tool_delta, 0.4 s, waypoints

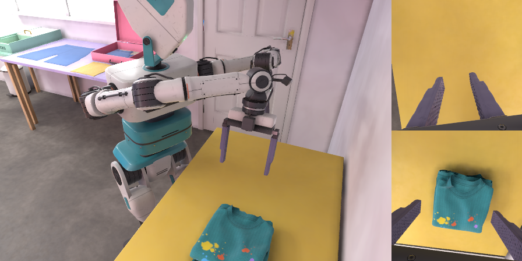R 141 551 665, -10 97 -21, 90 0 -44, 128. L 266 590 948, 13 99 -5, -38 1 -92, 46. Base. Camera 811, -1 54 84, 100 1 0

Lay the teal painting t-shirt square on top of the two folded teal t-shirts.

done
